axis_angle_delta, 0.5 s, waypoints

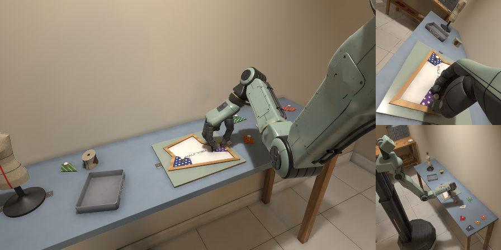R 554 164 40, 0 0 -100, -17 99 0, 19, tips 19 37 148, 30 75 149, 8 75 150, -13 48 79. Base. Camera -176 251 552, 86 3 -51, 1 -100 -5

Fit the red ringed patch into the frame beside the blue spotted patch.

position: 2.5 -2.2 3.5; rotation: 0.01 0.00 -1.00 28.0; gripper: 2.3; thumb: 0.0 -0.2 0.0; index: 0.0 0.2 0.0; middle: 0.0 0.2 0.0; ring: 0.0 0.0 0.0
